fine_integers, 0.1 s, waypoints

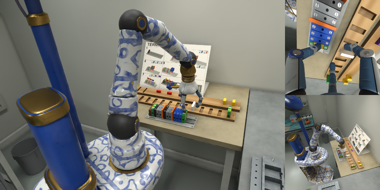R 472 18 71, 6 1 -100, 98 17 6, 69, tips 0 -43 147, 37 21 147, -37 21 147. Base. Camera -259 -495 675, 56 65 -51, 72 -68 -9
47207,1776,7098,19977,23657,734,6909,0,-4250,14665,3715,2122,14686,-3673,2109,14681,0,0,0

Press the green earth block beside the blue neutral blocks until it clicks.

47207,1776,5498,19972,23633,786,6820,0,-4254,14705,3729,2138,14683,-3698,2114,14673,7,-11,5
